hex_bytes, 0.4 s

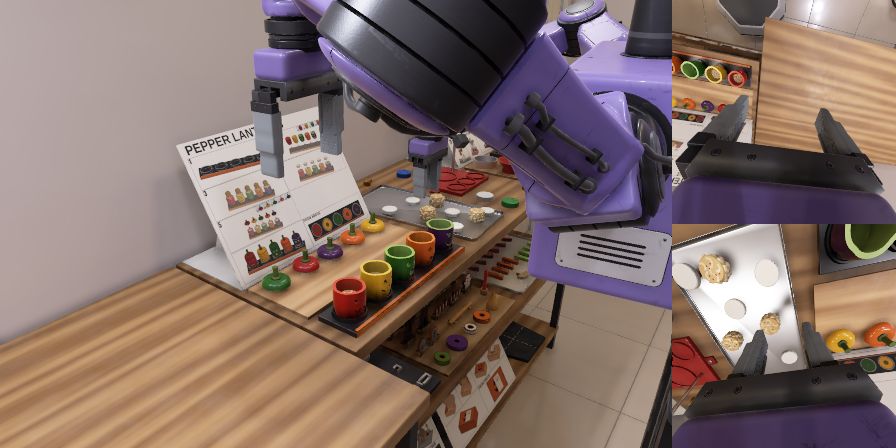R 203 448 1166, -1 100 -1, -63 -1 -78, 50. L -43 188 611, 0 100 0, -62 0 -78, 94. Base. Camera 1341, -1 42 91, 100 2 0

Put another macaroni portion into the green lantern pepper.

6F94498A6800800800776800800800800800800000800800800
